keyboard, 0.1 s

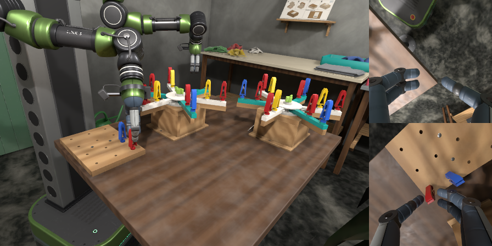R -126 302 569, 0 100 0, -26 0 97, 25, tips 0 -22 145, 12 21 147, -12 21 146. L 57 247 1130, 0 100 0, -1 0 100, 37, tips 0 28 130, 12 -27 131, -12 -26 131. Base. Camera 354, 2 42 91, 100 -5 0

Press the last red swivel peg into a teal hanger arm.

-
